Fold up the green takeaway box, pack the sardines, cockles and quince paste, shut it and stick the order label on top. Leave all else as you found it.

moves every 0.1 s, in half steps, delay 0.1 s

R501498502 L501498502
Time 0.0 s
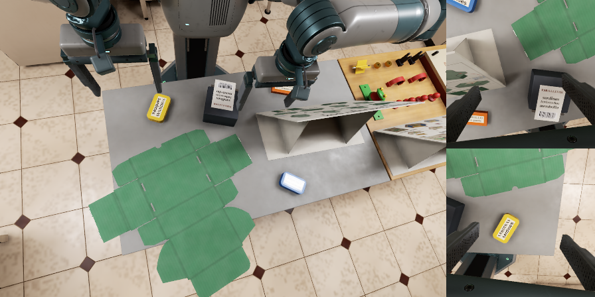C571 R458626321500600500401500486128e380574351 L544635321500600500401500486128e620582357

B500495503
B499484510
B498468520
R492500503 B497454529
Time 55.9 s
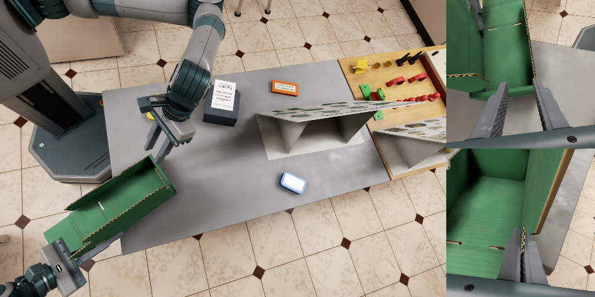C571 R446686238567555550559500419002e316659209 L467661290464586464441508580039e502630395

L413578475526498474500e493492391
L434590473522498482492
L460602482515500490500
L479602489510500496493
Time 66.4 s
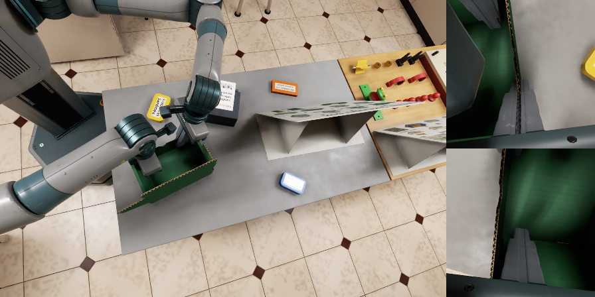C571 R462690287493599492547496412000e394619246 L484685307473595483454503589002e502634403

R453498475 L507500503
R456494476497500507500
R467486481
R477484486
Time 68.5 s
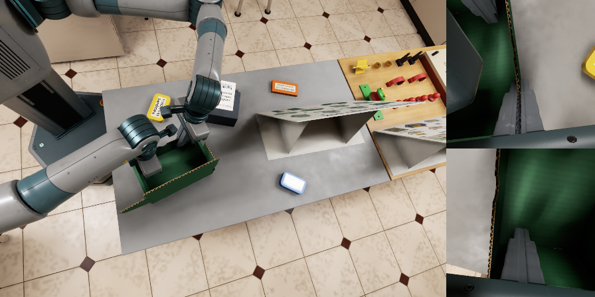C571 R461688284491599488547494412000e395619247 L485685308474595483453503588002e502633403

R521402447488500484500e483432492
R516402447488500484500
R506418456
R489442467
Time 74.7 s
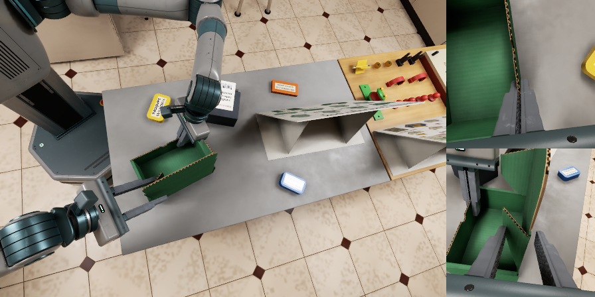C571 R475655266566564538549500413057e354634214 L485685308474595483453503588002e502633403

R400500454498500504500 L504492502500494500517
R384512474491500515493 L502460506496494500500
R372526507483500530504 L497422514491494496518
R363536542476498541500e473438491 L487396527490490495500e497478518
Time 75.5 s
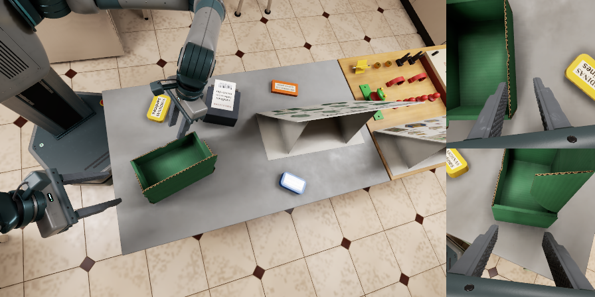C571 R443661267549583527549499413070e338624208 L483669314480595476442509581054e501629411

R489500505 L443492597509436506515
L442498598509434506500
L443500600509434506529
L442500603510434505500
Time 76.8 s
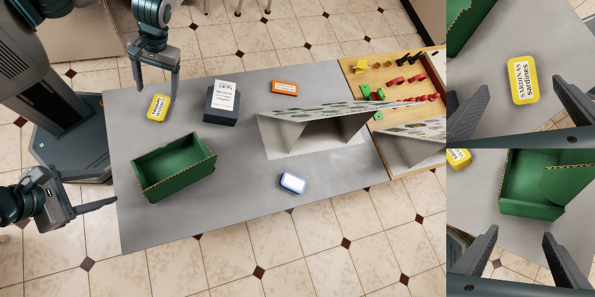C571 R441662268546585526550500413070e339622208 L467668344493596474404500527100e492624440

L496518500
L495552503
L493582504500500500496
L494598506
L493596504500500500495
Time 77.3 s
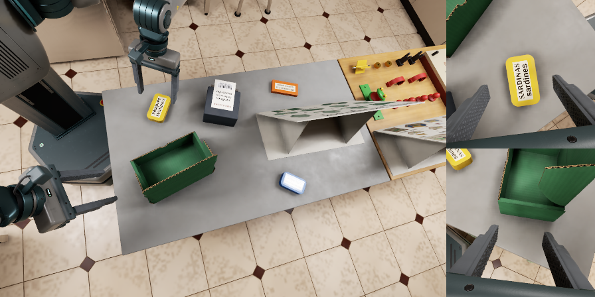C571 R441662268546585526550500413070e339622208 L467674344493596475404500527096e492626441

L495588503
L496570500500500500493
L497546502
L497524502500500500460
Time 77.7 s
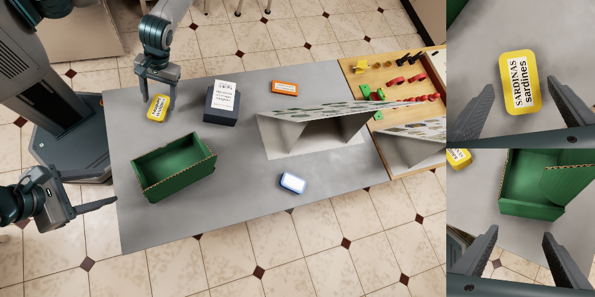C571 R441662268546585526550500413070e339622208 L466688344492596475404499527084e491630443

L498510501499498498460
L497504499500500500460
L497504499500500500490
L497504499500500500490
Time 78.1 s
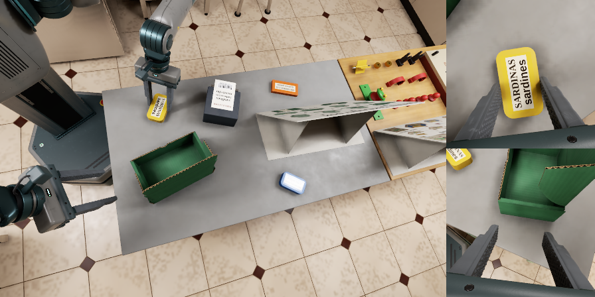C571 R441662268546585526550500413070e339622208 L466691344493596475404500526059e491631444

L497504499499500498490
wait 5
L497468499e504484495
L501434494500496500500
L515406472500482500500
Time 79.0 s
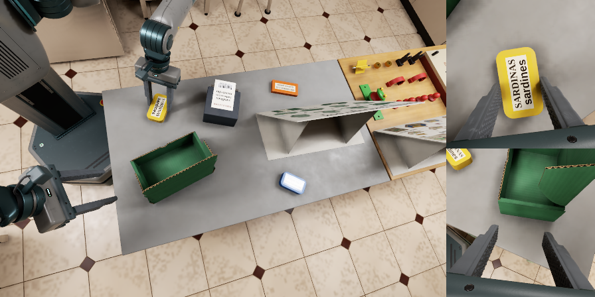C571 R441662268546585526550500413070e339622208 L466690344493596475404500526059e491631444

L527400445500466500500
L538408422502448499500
L544418406502436499500
L543428400500430500500
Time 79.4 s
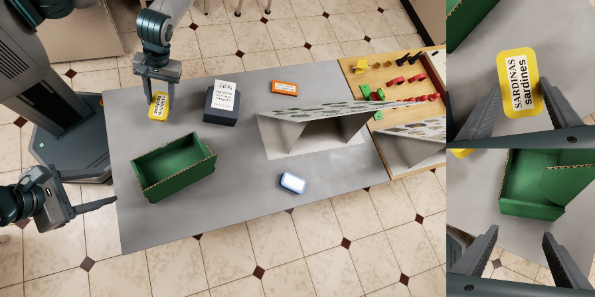C571 R441662268546585526550500413070e339622208 L470677338496597474401500513059e494626436

L539436397500426500500
L539450393499426498500
L542464386499430498500e522470363
L550482376499444498500e518480371
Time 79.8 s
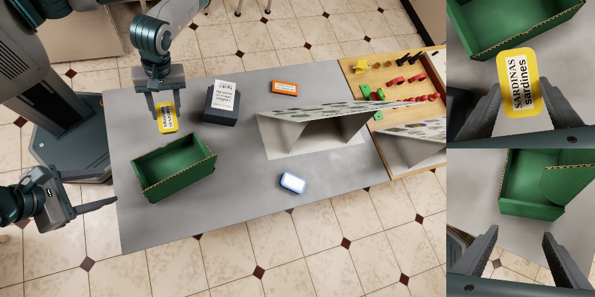C571 R441662268546585526550500413070e339622208 L476667323505597475403499476059e500622417

L556494372499464498500e511490375
L563502371499480498500e505496381
L561508376
L546506407
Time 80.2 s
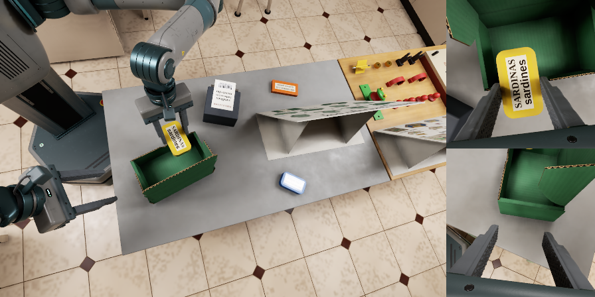C571 R441662268546585526550500413070e339622208 L485665304511597478412500453059e502619398

L527502445
hold
hold
L500498500
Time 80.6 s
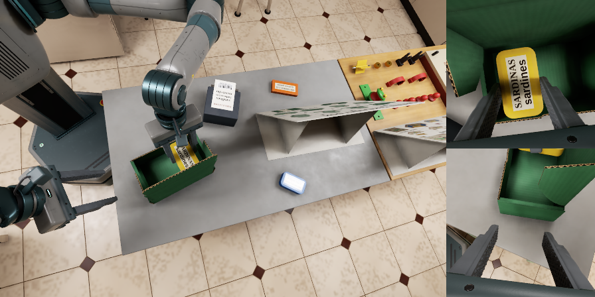C571 R441662268546585526550500413070e339622208 L491666292512597478413500451059e502619388

hold
L500504500
L498536501
L498574501
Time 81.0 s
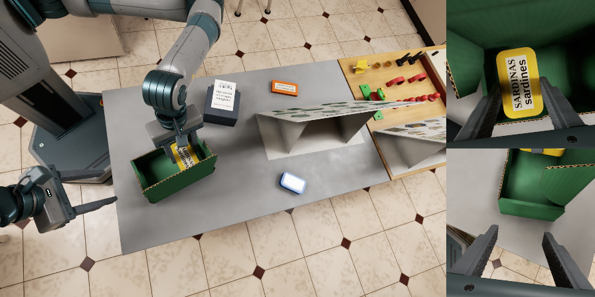C571 R441662268546585526550500413070e339622208 L491667292512597478412500452059e502620388

L498606501
L501618502
L500606500
L498584501
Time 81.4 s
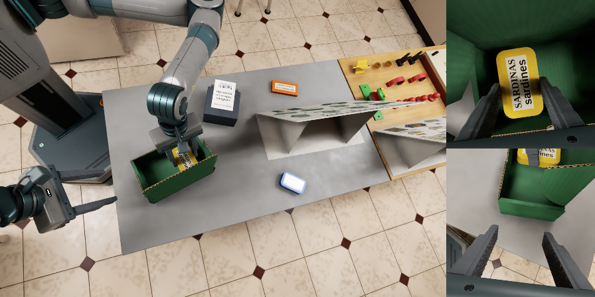C571 R441662268546585526550500413070e339622208 L491680292512597478412500452059e502627389

L497554502
L497528502498500501510e499512503
L498510501500500500509
L498508501500500500500
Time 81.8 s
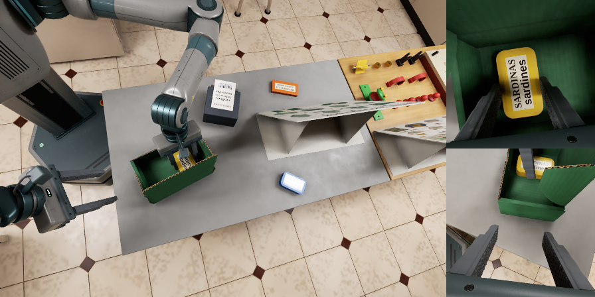C571 R441662268546585526550500413070e339622208 L491690292512597477412500452059e502632390

hold
hold
hold
hold
R487480513 L495454508
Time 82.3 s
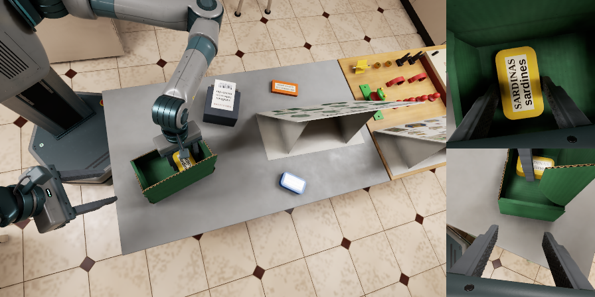C571 R441662268546585526550500413070e339622208 L491691292512597477412500452068e502632390

R475460528 L492410514
R464442540 L488374529
R461436543 L481368548500502500500
R470452531 L476390574500510500500
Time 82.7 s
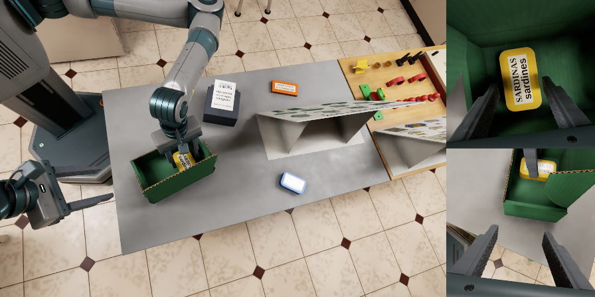C571 R439658271546585526550500413070e338619208 L491682294512597477412500452068e502628391

R481472519 L473416593500520500500e495460579
L476448589502538499500
L478470570502556499504
L480486551503568501500
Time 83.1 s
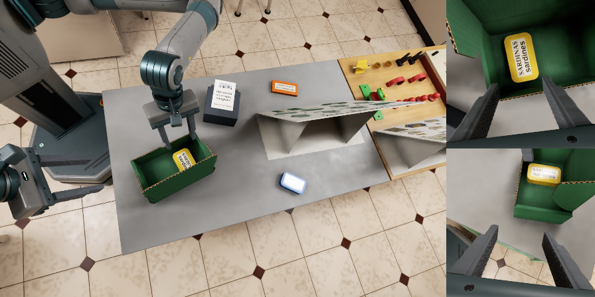C571 R435652275546585526549500413070e338616208 L487667305511596476409500459068e502621402

L481492538501574502503
L481494533501576502500
L481494533500576500503
L481494533500576500500
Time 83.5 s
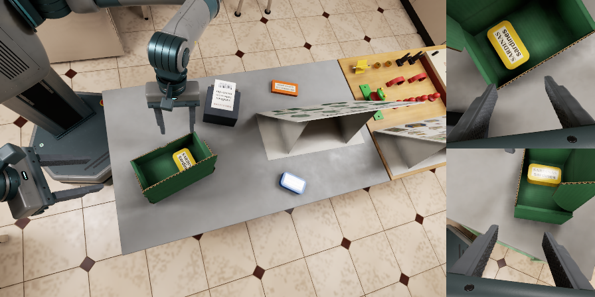C571 R435652275546585526550500413070e338616209 L485665312501597474400500494075e501622410

L482494535500576500503
L482494535500576500500
L482496535500576500500e497506518
L483494537500576500500e498500511
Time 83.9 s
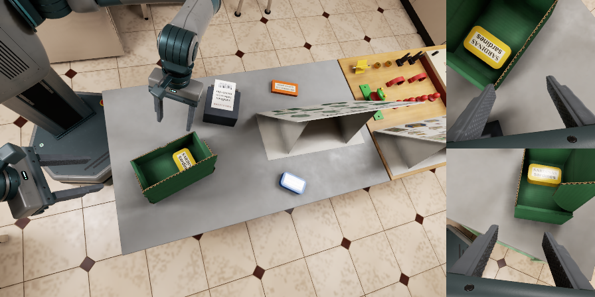C571 R435652275546585526550500413070e338616209 L482665318491597476406500534081e500624415

L483494537500576500505
L483494537500576500500
L483494537500576500503
L484494538500576500500
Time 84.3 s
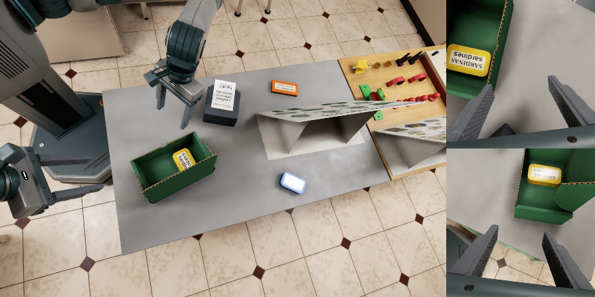C571 R435652275546585526550500413070e338615209 L480664323482597481426500568086e500624417

L484494538500576500506
L484494538500576500500
L485494536500572500500
L488496526500554500500
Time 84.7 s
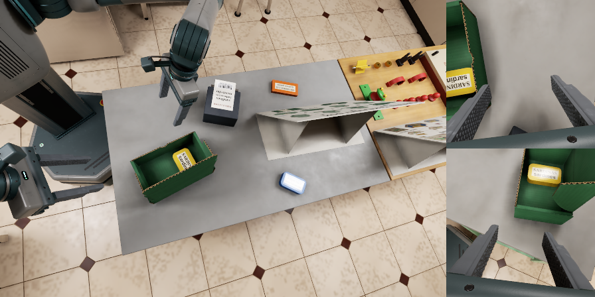C571 R435652275546585526550500413070e338615209 L478664329476596489459500591095e500625417

L494496516
hold
hold
hold
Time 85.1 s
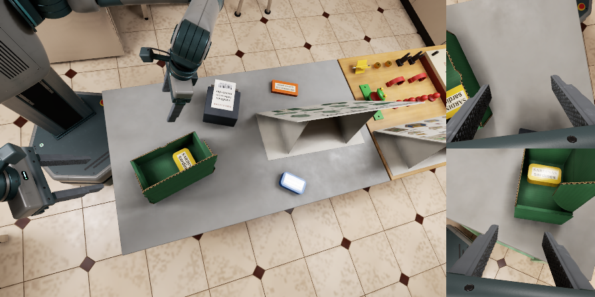C571 R435652275546585526550500413070e338615209 L477663332474596495481500598095e500626416

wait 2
B496504498
B489512493
B480521488
B472529484
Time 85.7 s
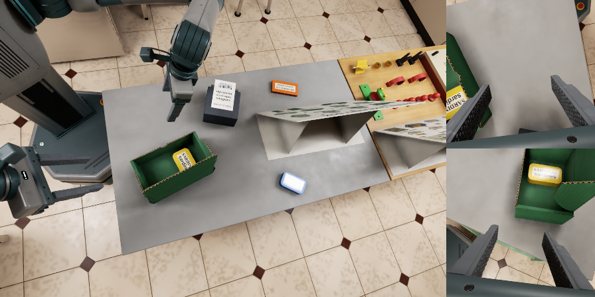C571 R435652276546585526549500413070e337615211 L477664333474596496482499598095e501626417

B466536481
B461543477
B457547474
B454550472
